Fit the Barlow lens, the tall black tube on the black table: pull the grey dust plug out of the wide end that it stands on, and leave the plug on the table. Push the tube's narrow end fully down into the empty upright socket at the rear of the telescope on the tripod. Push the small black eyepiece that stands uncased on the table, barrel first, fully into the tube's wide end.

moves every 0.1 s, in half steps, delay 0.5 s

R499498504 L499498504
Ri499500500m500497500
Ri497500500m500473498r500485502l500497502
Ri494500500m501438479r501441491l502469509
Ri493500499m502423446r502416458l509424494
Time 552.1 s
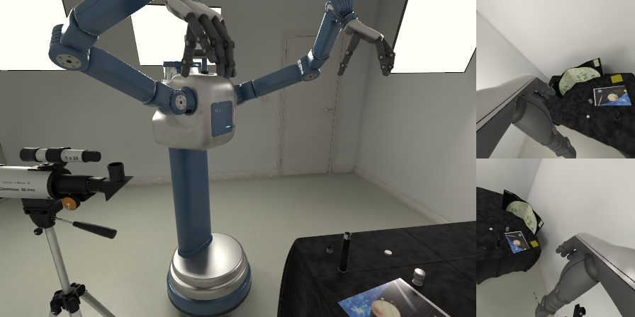C518 R478495427500600500579500439136t521485675i530648677m506649678r482650673l460647646e357475484 L623496513500600500420500560136t521516675i530352677m506351678r482350673l460353646e598490631

Rm503444439r503429424l511413454
Rm502476456r501467433l506445432
Rm501495483r501494465l502484452
Rm500498491l499503479
Ri499501500m500500494r501500498l501501494
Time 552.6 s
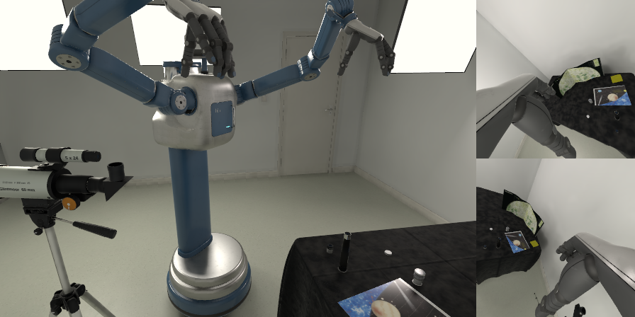C518 R478495427500600501579500439111t521484675i524647677m507586655r483589661l464610655e357475484 L623496513500600501420500560136t521516675i530352677m506351678r482350673l460353646e598490631

R499498504498500500500t500503501i499498500m500500495l501501495 L499498506t500497501i500503501m500504500r500504500l500503501
R496498502496500502500t500507501i500494500 L497500508t500493501i500507501m500507500r500507500l500505503
R490500501491498505500t500510501i500491500 L494504515t500490501i500510501m500510500r500510500l500507504
R484502498485496508500t500511501i500491500 L491510521500502500500t500489500i500510500m500511500r500510500l500506503
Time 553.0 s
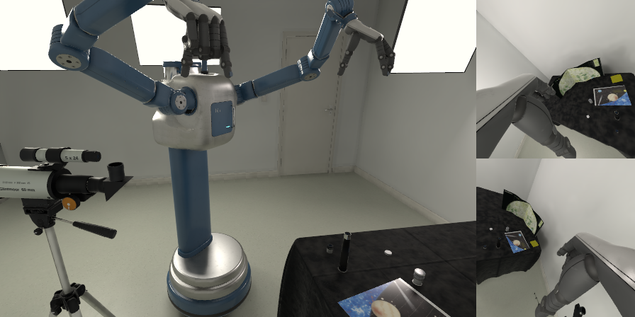C518 R478495427500600501579500439097t521484675i522643678m509562612r485557596l469554591e357475484 L622496513500600501420500560136t521516675i530352677m506351678r482350673l460353646e598490631

R479506495479496509500t500510500i500491500 L487514528500504500500t500490500i500510500m500511500r500511500l500506503
R475506491475496511500t500510500i500490500 L486514530t499490500i500510500m500511500r500511500l500506503
R475508491473494513500t500511500i500489500 L486516530500502500500t500490500i500510500m500511500r500511500l500506503
R475510491473494513500t500511500i500489500 L486516530500504502500t500489500i500510500m500511500r500511500l501507503
